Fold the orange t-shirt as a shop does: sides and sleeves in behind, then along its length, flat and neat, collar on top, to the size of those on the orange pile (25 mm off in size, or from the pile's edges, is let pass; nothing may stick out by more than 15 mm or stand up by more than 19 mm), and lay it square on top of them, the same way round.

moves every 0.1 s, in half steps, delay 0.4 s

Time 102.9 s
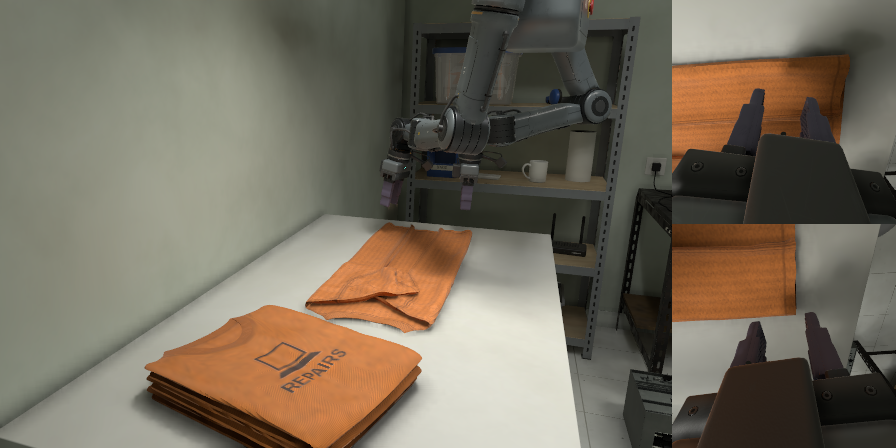C515 R599590634498600504520497598043e683518639 L542589634483598507555504583039e572526543

R499498494499506498500 L500502522502490499500
R498498492496510497500 L505502540503482501500e491490539
R497498495497510499500 L506502546503480501500e490488541
R499500489497510499500 L502502539504482500500
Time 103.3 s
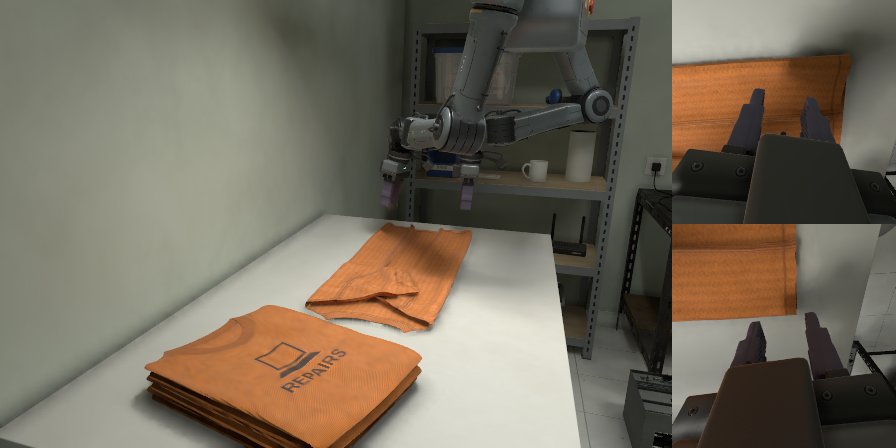C515 R599591634497600504520497598043e683517638 L542589634483598507555504583039e569526541

R500500491496510497500 L504504534504484500500
R500498491496508497500 L505502531503486501500
R497498495497506499500 L503502528503488501500
R498500496 L503502523503490501500
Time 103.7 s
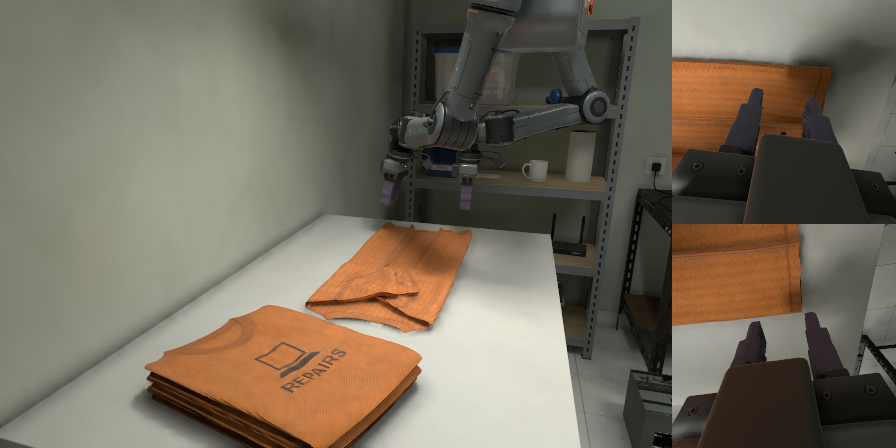C515 R599590632499600502527498596043e682518639 L543589642481598507544502590042e568524548

R501500497500502500500 Le495494512
R502500499500502500500 L499500503500498500500
L497500499
hold
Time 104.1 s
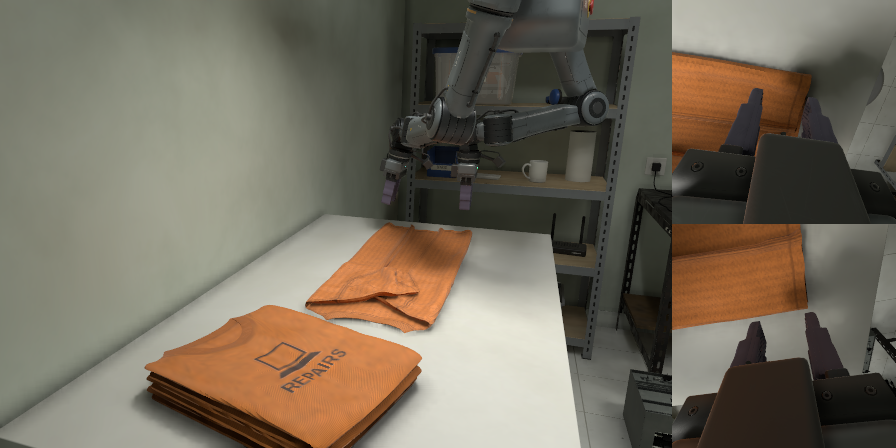C515 R598590631500600500532500595043e681519638 L544590648480598507534500594042e568522555

hold
hold
R500506500e498508501 L500506500e498508501
R500520500e498522501 L500522500e498522501
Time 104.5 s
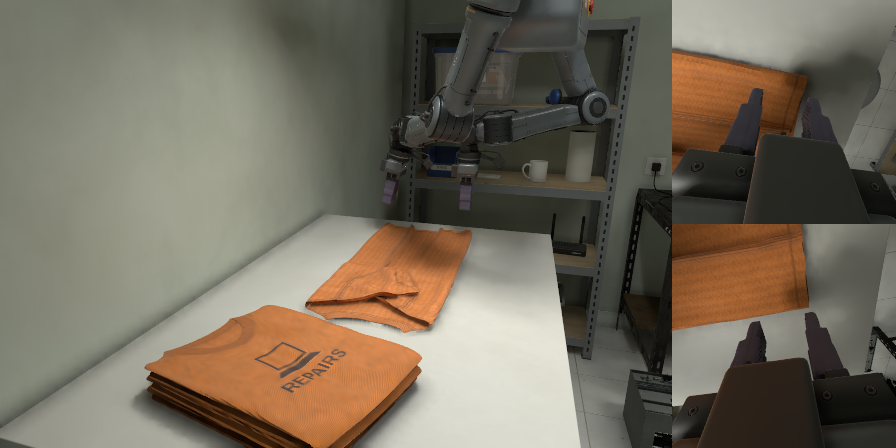C515 R599590631500600500533500594043e681519637 L544590649480598507533500594042e567521557

R499536498e500536500 L499536498e500536500
R500544500e501540497 L500542500e500542500
R500540500e500542504 L500538500e500542500
R500526500e500532509 L500526500e500530500
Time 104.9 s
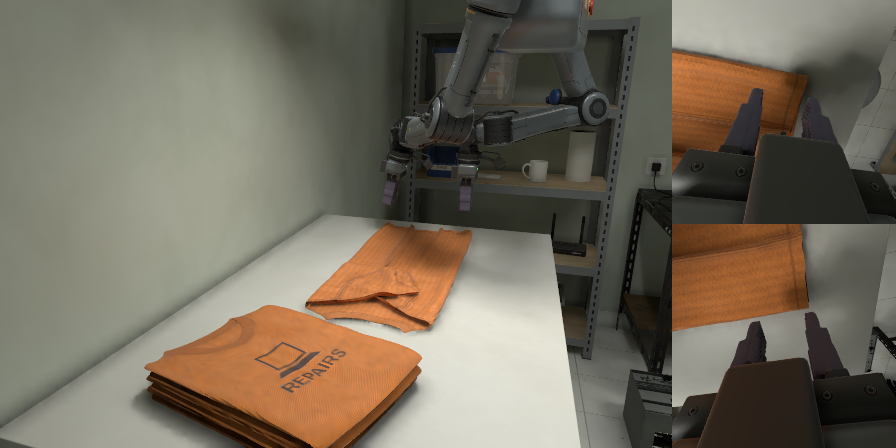C515 R599591631500600500533500594043e681519637 L544591649480598507533500594042e567522557

Re500514504
hold
hold
R500502500 L500502500
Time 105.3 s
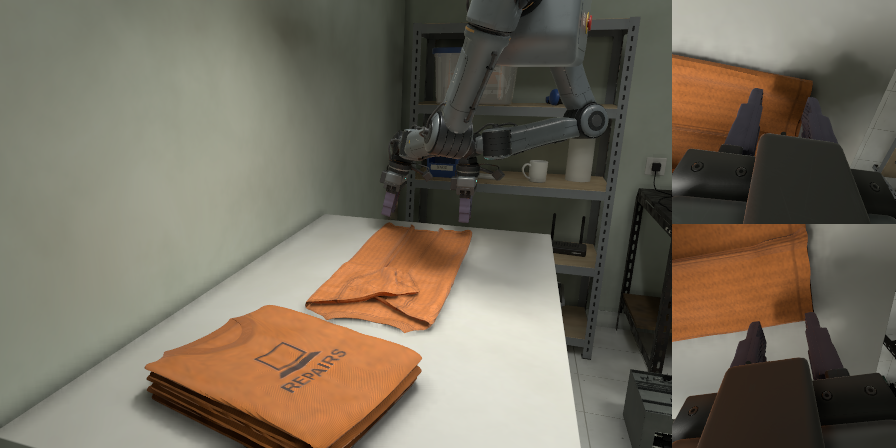C515 R599600630500600500533500594043e681528636 L544600649480598507533500594042e567530557

hold
hold
hold
Le490498498
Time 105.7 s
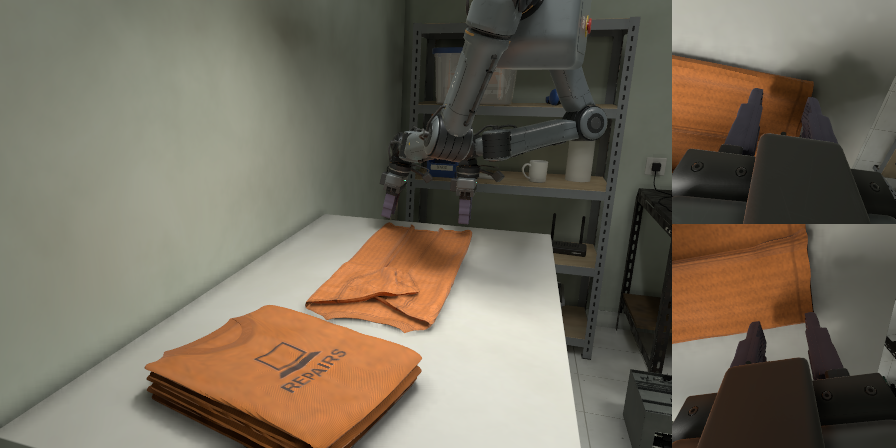C515 R598600630500600500533500594043e681529637 L544600649480598507533500594042e567532557

hold
R498506501 L497506499
R500516500 L503514501
R502524499 L503522501
R500528500 L502526499
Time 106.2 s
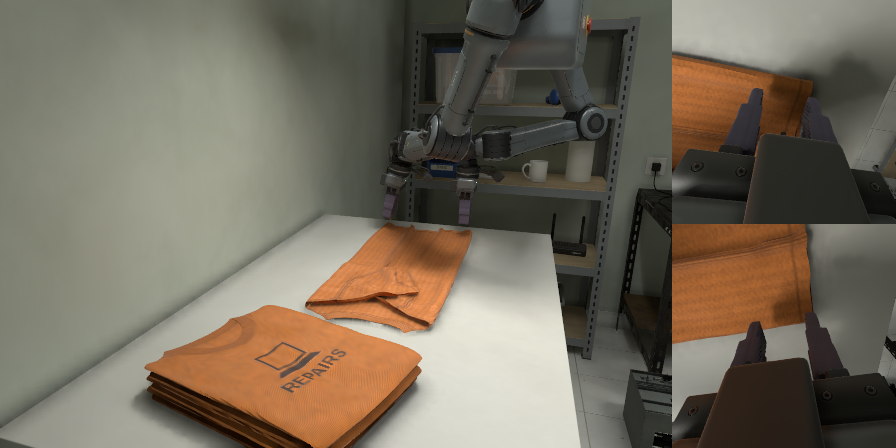C515 R599601631500600500533500594043e681529637 L544600649480598507533500594042e566531557

R501528502 L502528499e494496505
R501528502 L503526501e490496507
R501524502 L500522500e493496508
R500518500 L500516500e497496506
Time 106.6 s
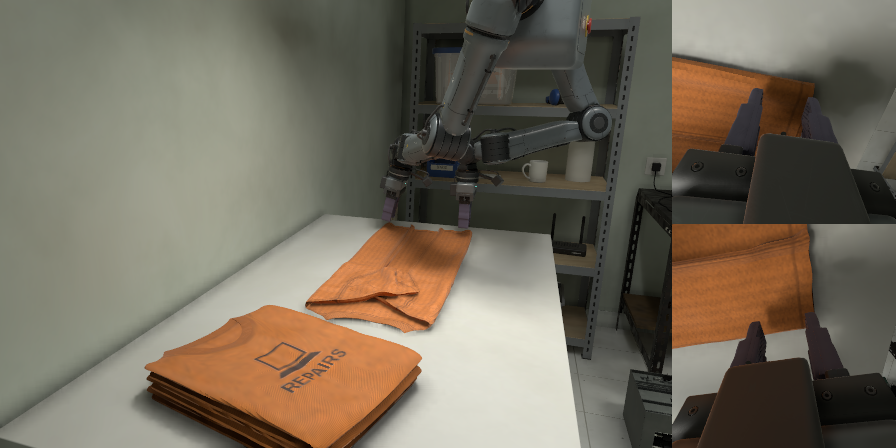C515 R598604631500600500533500594043e681529631 L544604649480598507533500594042e566531558

R500510500 L501508502e497498504
R500504500 L501504502500500500497
L500500500500500500509
hold
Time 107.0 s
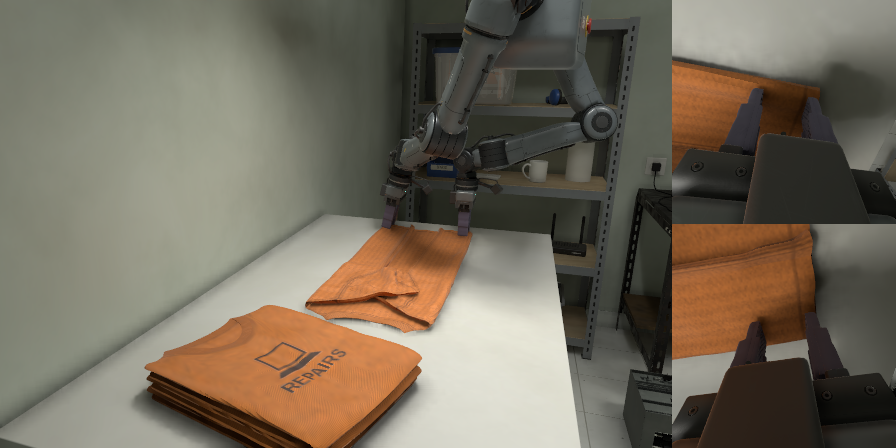C515 R599610631500600500533500594043e680528621 L544609649480598507533500594042e565530559

hold
hold
hold
hold
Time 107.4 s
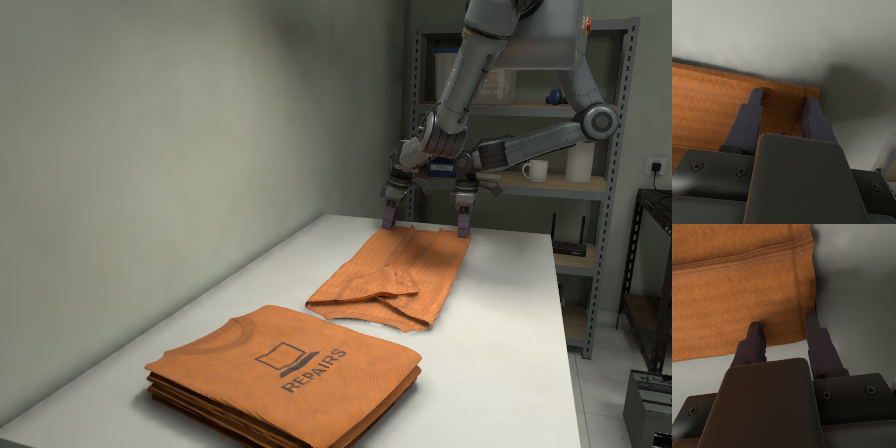C515 R599611631500600500533500594043e680528620 L544610649480598507533500594042e564530559

L500502500
R500504500 L500504500
R500506500 L500504500
R500506500 L500506500
R500506500 L500508500
L500508500
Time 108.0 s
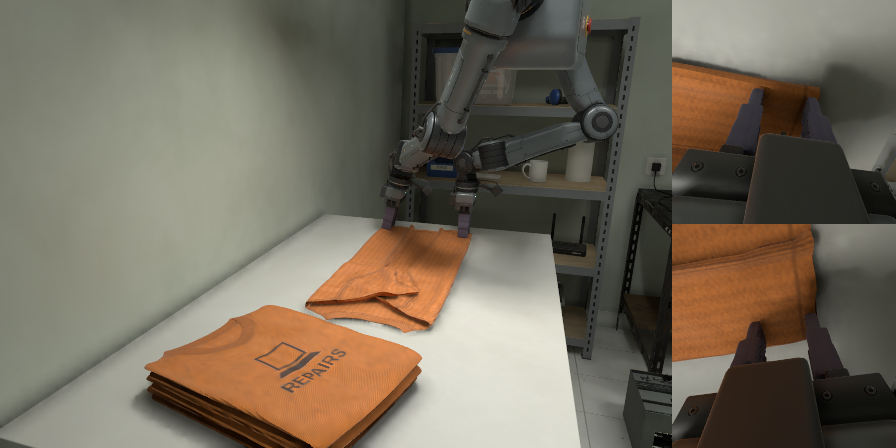C515 R599611631500600500533500594043e680528620 L544610649480598507533500594041e564530559

R502504499 L500506500
R502506499
L500504500
R500504500500500500497 L500506500
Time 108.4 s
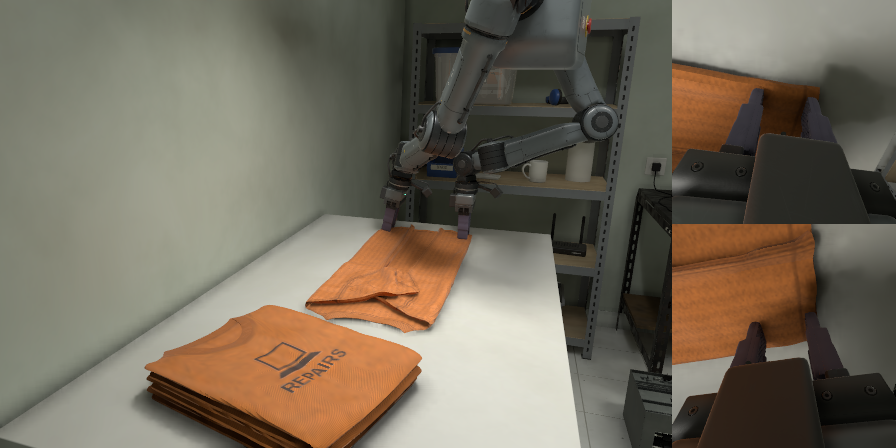C515 R598612631500600500533500594043e679528618 L544611649480598507533500594041e564530560

R500504500499500498509
hold
hold
hold
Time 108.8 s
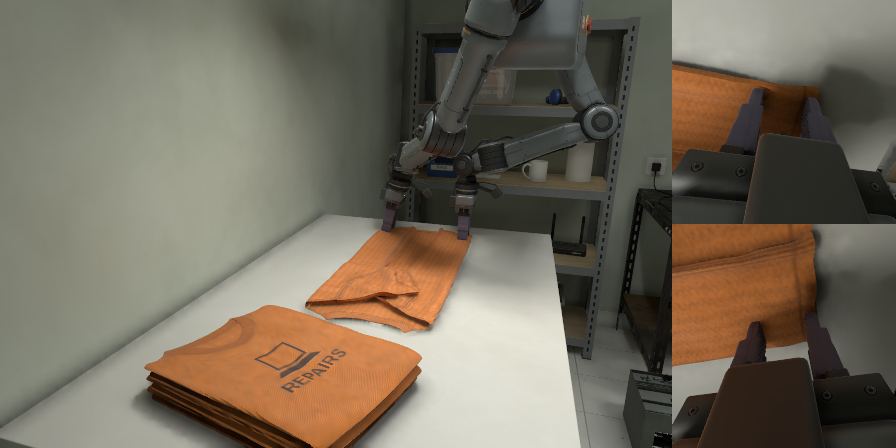C515 R599613631500600500533500594043e679528618 L544612649480598507533500594041e565530560

hold
hold
hold
R501504497500500500493 L500506496500500500493
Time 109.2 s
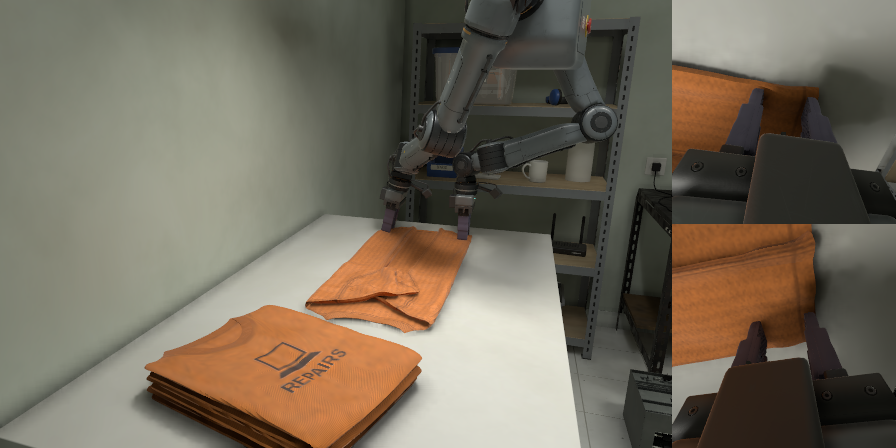C515 R598613631501600500533500594042e679528618 L544612650480598507533500594041e565530560

R500504496 L499506494
R499504494500500500490 L498506492500500500490
R497504490 L498506488
R497506490498500501491 L498506488497500499492
R497504490 L498508488
R500504491500500500495 L496508488500500500494
R499506489 L497508486
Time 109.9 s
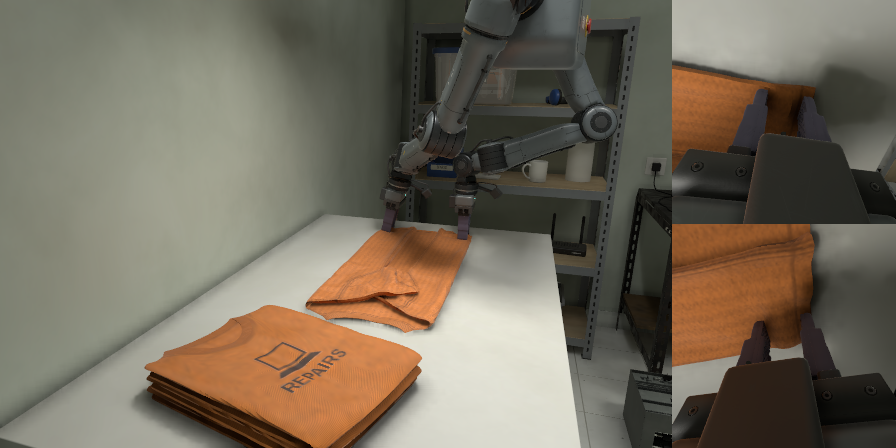C515 R598613630500600500533500594032e679528619 L544612649480598507533499594032e564530559

R499504489499500498494 L497508486498500501494
R498504488 L497510486
R497504490498500501493 L495508487498500501493
R499506489498500501493 L496508484498498501493
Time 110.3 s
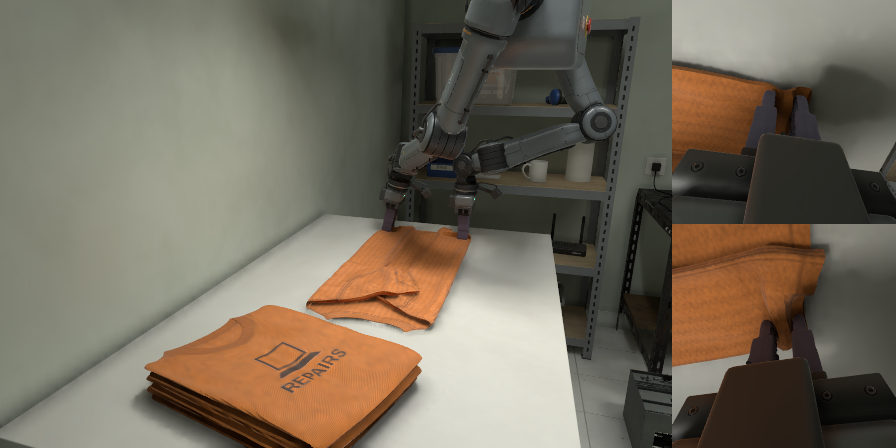C515 R598613629500600500533500594019e679529619 L544612648481598507533499594018e564530558

R499506489 L498508488
hold
hold
hold
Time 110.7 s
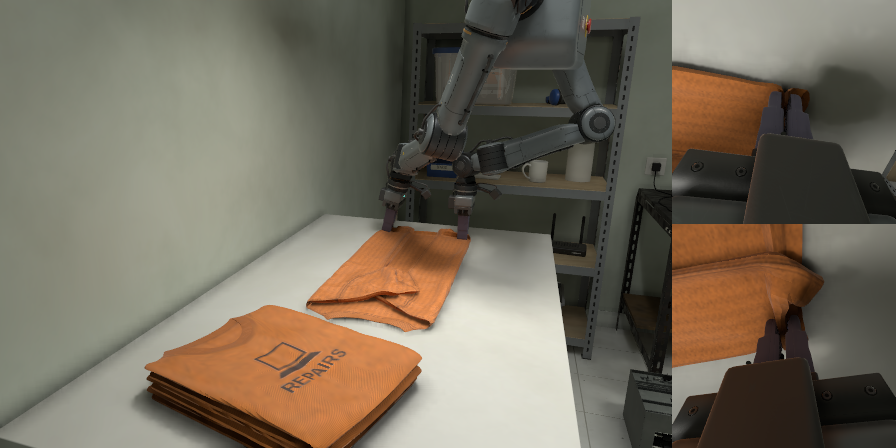C515 R597612628500600500533500594009e678529619 L543612647480598507533500594004e564531556

R501498493 L496502488499500498500
R499492489502498499500 L497496486
R496486488 L494490485502500499500
R495482491502500499500 L494484489
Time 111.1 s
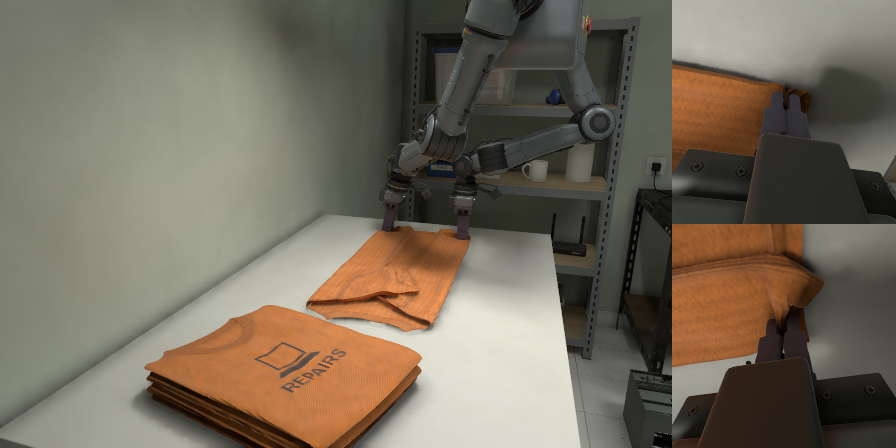C515 R597613627500600500533500594008e678529619 L543612646480598507533500594004e564531556

R495478487504500498500 L495480487502500499500
R495478482 L493478483502500499500
R492478480504500498500 L492478480504500498500
R490476476504500498500 L493478477506500499500
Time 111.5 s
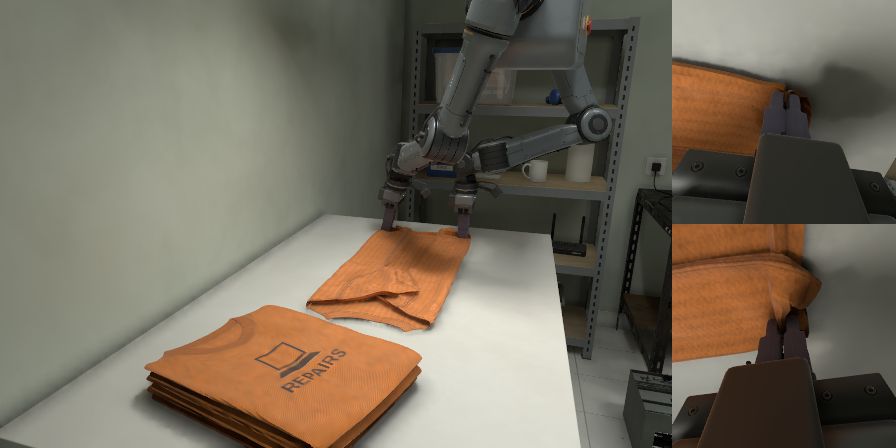C515 R597610625500600501532499595007e678530624 L542610643481598508533499594004e564532553

R491478478505500497500e425510611 L490478476506500499500
R492478475504500495500e419502605 L489478474505500497500
R493480477504500495500e423498578 L489480474505500497500
R492480472504500498500e434496550 L490482472504500498500
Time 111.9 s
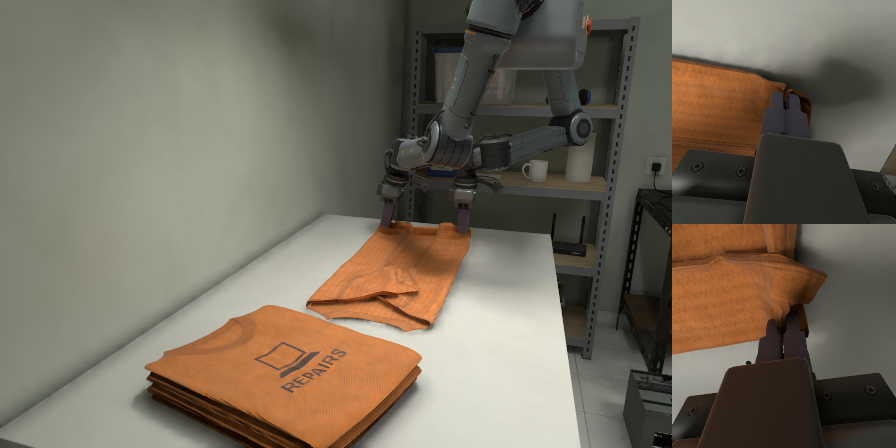C515 R595605621501600504532496595007e672533639 L541606639482598510533496594004e565534547

R491482469504500498500e446496530 L491484473504500498500
R491484473504500498500e453498518 L492486475504500500500
R492488475504500498500e456500507 L493490477504500500500
R493490477504500498500 L491492478504500498500
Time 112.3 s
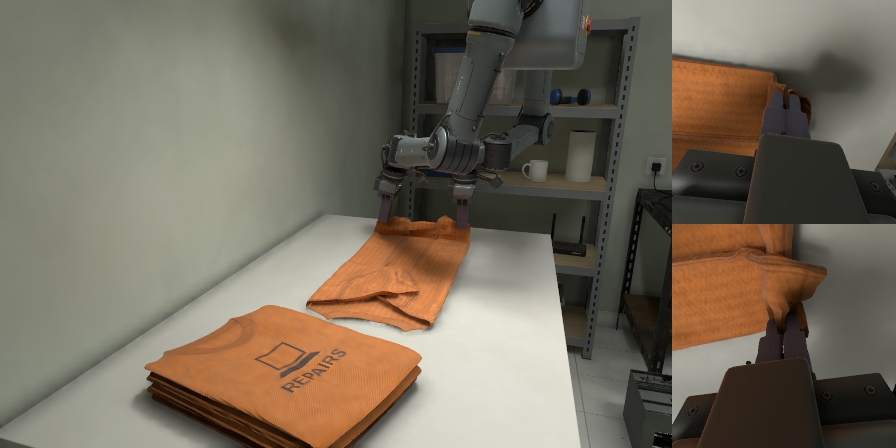C515 R593601616503600508532491594007e654534660 L539601634484598515533491594004e566536539

R493492481 L493494481
R495494487502500499500 L495494487502500499500
R498498492
hold
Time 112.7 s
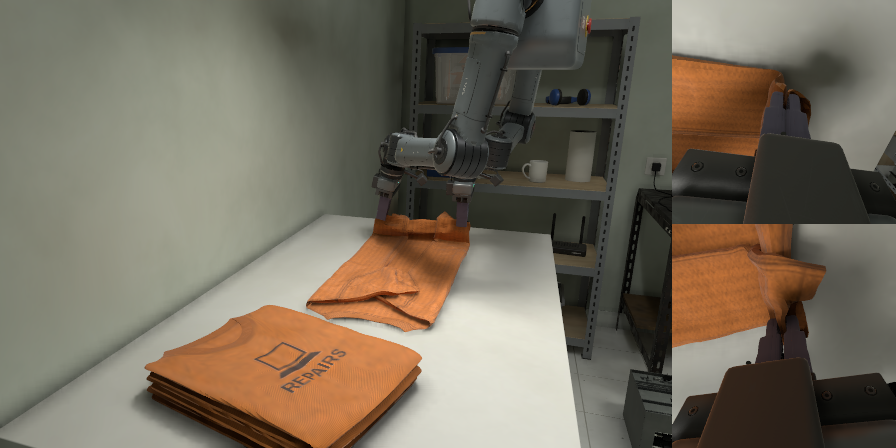C515 R592598610504599512532487594007e643534665 L537598628484597518533488594004e569537532

R500500500
hold
hold
hold
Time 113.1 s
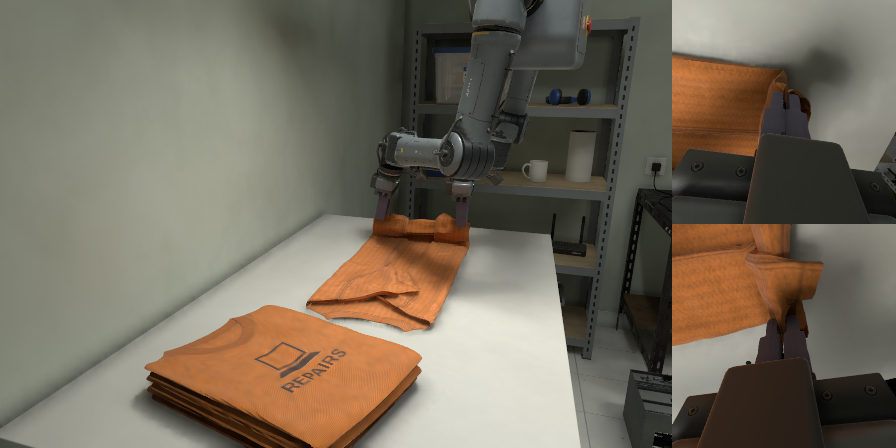C515 R591597607505599513532486594007e637534665 L536597626485597519533487593004e571538530

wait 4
R500498500 L500498500
R500488500e500488500 L499488498e498488496
R500472500e502472499 L500472500e498472496
R500458500e500460500 L498458501e499460498
R500450500e494456505 L500450500e502458499
R500450500e494456505 L500452500e502458499
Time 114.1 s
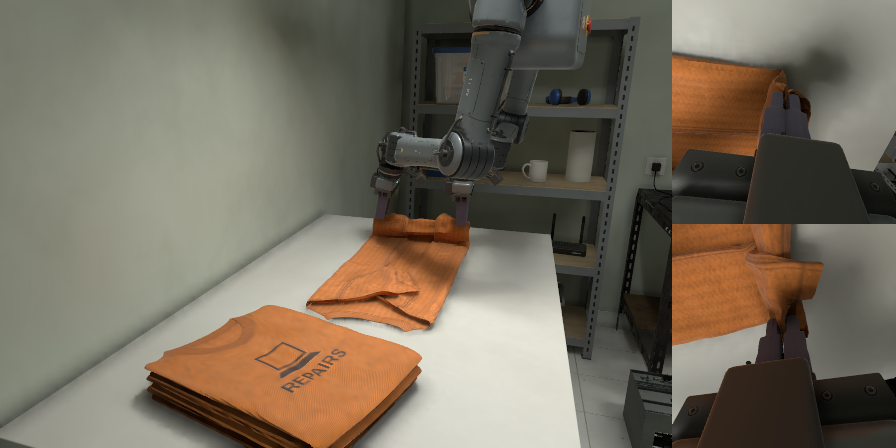C515 R591596608505599513532486594007e637534665 L536596626485597519533487594004e571538530

R500456500e496458502 L500456500e502460499
R500460500e499460498 L500460500e500460500
R500460500e501460497 L500462500e499460498
R500460500e500460500 L500460500e499458498
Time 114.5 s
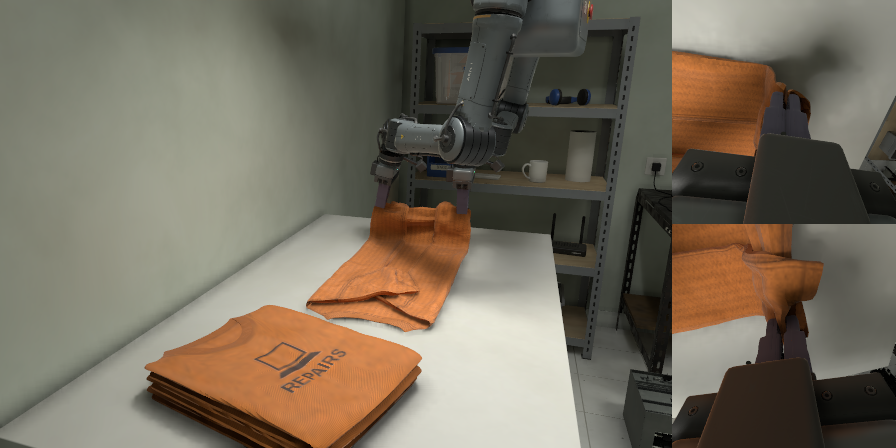C515 R591586608505599513532486594007e637526666 L536586626485597519533487594004e571530530

R500460500e500460500 L500458500e499460498
R500464500e501462497 L500462500e499460498
R500474500e511464490 L500474500e496460497
R500488500e511480490 Le497476499
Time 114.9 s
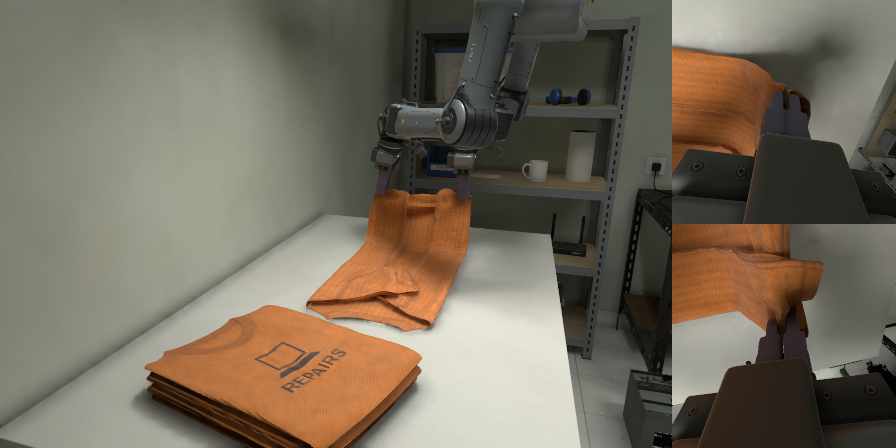C515 R591577608505599513532486594007e636517666 L536577626485597519533487594004e571521530

hold
hold
hold
hold
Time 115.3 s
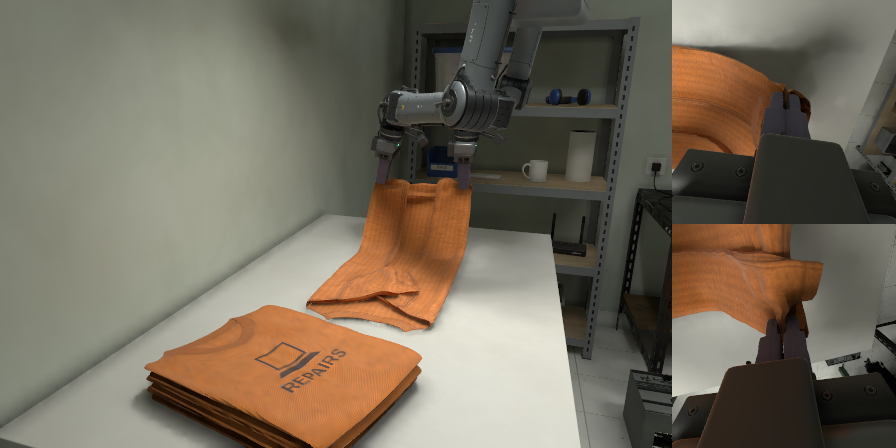C515 R591570608505599513532486594007e637508665 L536570626485597519533487594004e571512530

hold
B499504500
B498513500
B497525500
B495536500
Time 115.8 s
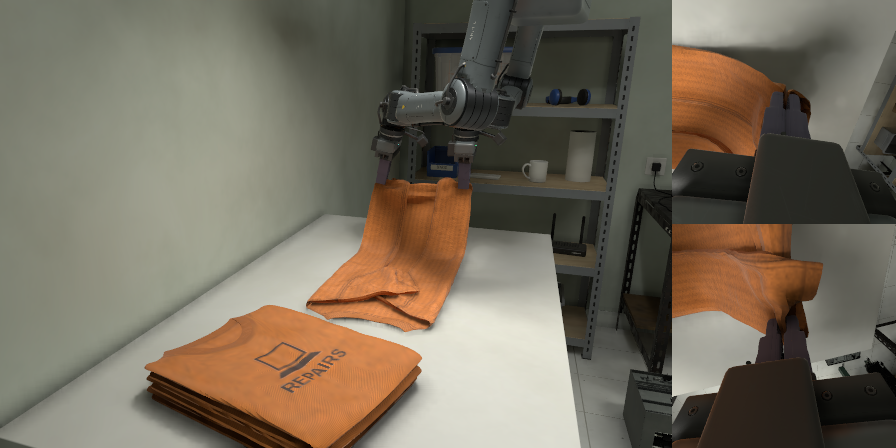C515 R591570608505599513532486594007e638508665 L536571626485597519533487594004e571512530

B493545500
B491553500
B491559500
B491562501
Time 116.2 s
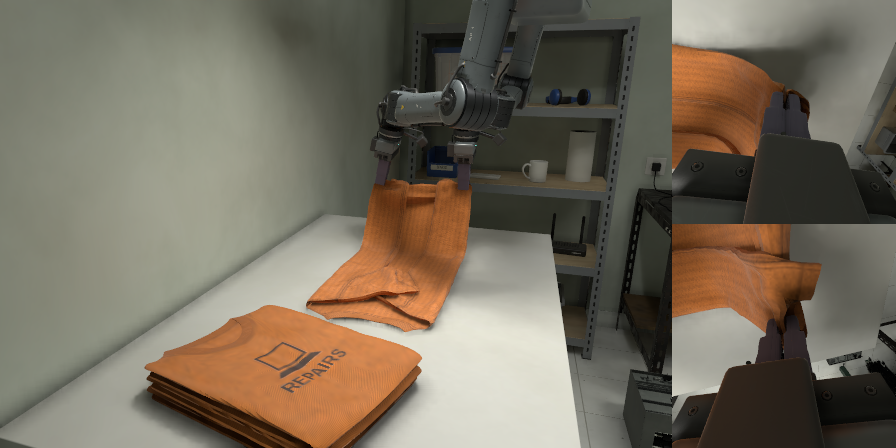C515 R589570603505599513532486594007e636508660 L535571621485597519533487594004e569512525

B490563501
B490563500
B491560500
B492555500
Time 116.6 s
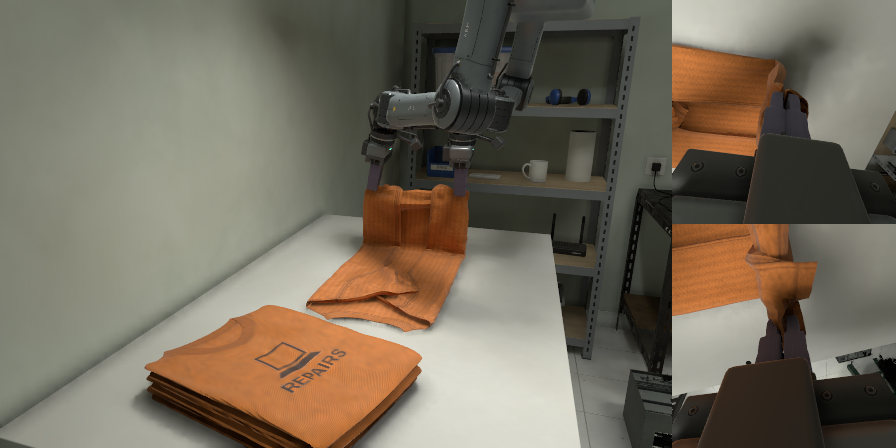C515 R582570581505599513532486594007e629508638 L527571599485597519533487594004e562512503

B493547500
B494538500
B495529500
B497518500
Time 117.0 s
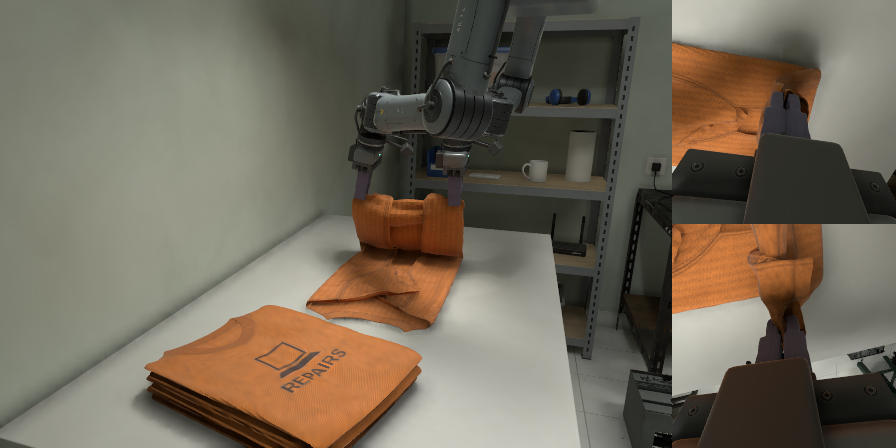C515 R572570554505599513532486594007e619508612 L518571572485597519533487594004e553512476

hold
hold
hold
hold
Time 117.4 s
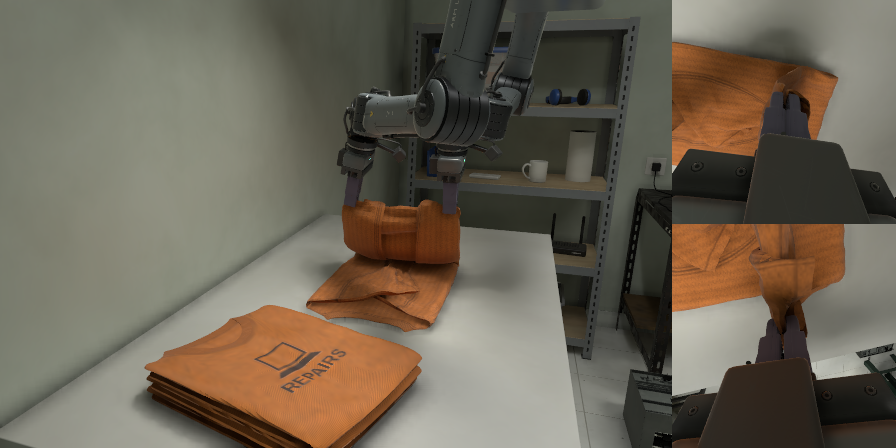C515 R566570537505599513532486594007e613508595 L512571555485597519533487594004e547512459

hold
hold
hold
hold
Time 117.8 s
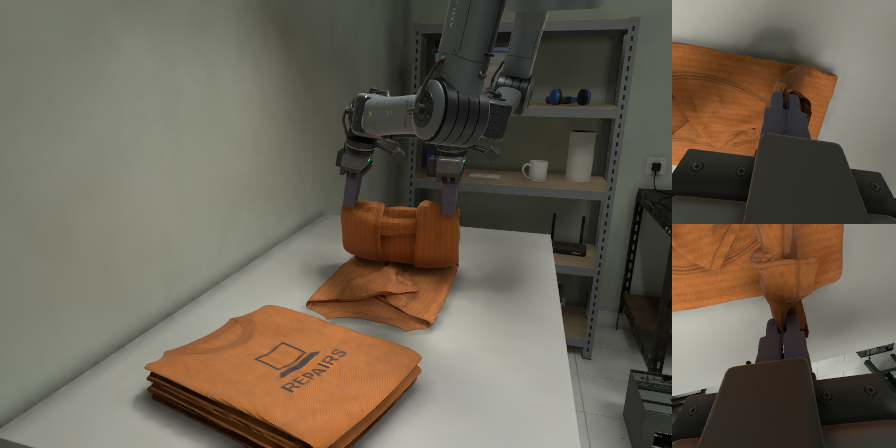C515 R566570536505599513532486594007e613507593 L512571554485597519533487594004e547512458

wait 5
R497504495 L497504495502500499500
R495510487502500499500 L495510487
R493514479504500498500 L493514479504500498500
R490516476506500499500 L493516477505500497500
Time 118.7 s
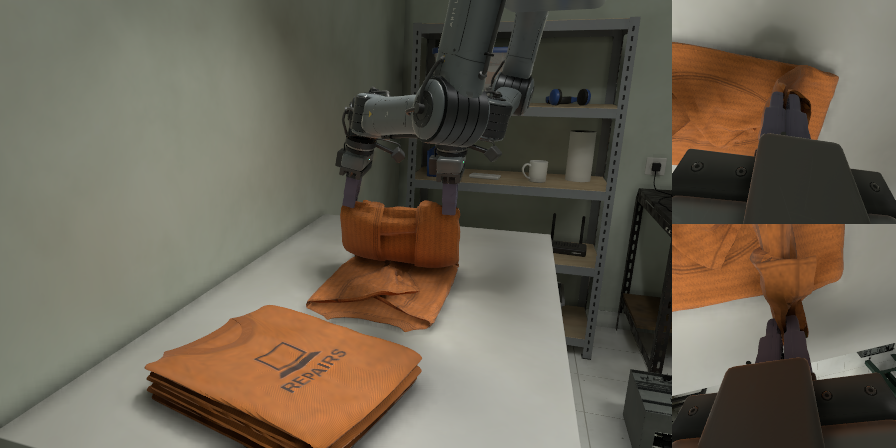C515 R566570536505599513532486594007e613508593 L511571554485597519533487594004e546512458

R490518472506500499500 L491520473504500495500
R489522470505500497500 L489522470504500495500
R490524467505500497500 L488524468505500497500
R488524463505500497500 L487526466505500497500
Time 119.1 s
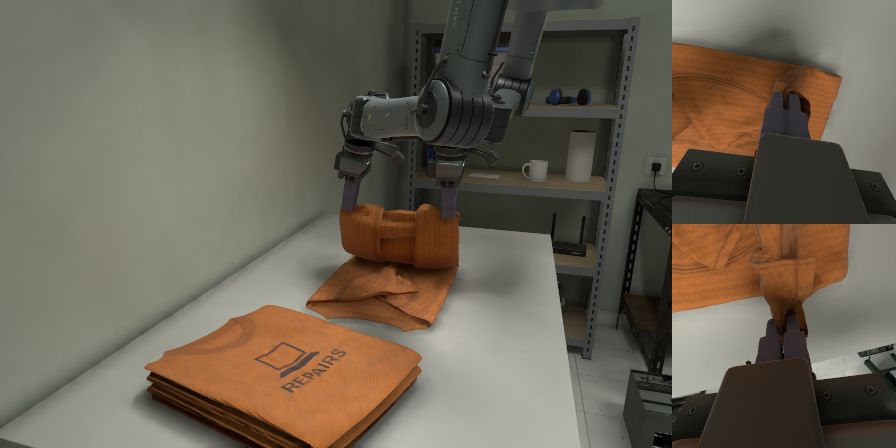C515 R565572533505599514532485594007e611508590 L510572551486597520533485593004e548512456

R486526464506500499500 L487526466507500496500
R486526464506500499500 L489524465506500495500
R489524465505500497500 L487524466506500495500
R488522468505502497500 L487522471505502497500
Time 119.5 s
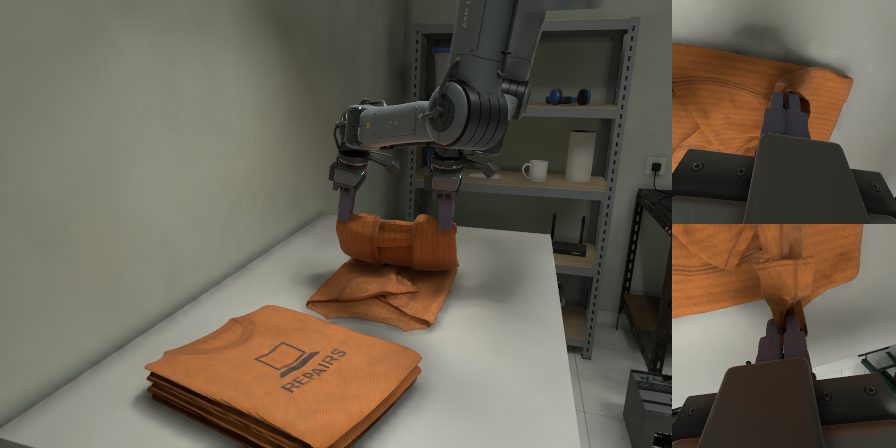C515 R563577527507598519532480593007e607510582 L508577545489596524532481593004e552512451

R490520472504502500500 L490520472505502497500
R492516475504500500500 L492518475
R493514479 L493514481504500498500
R493510486502500499500 L493510486504500498500
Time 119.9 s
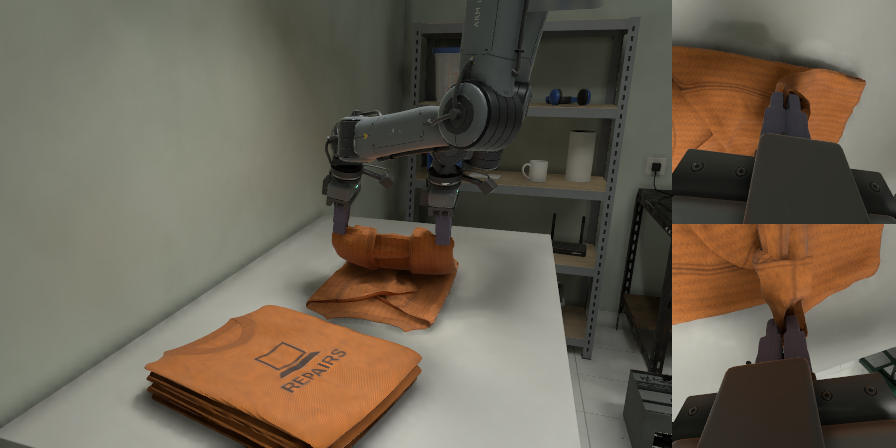C515 R560583519509597524531475592007e604511570 L506583538492595529532475592004e556512448

R496506493
L499502498
hold
L500500500
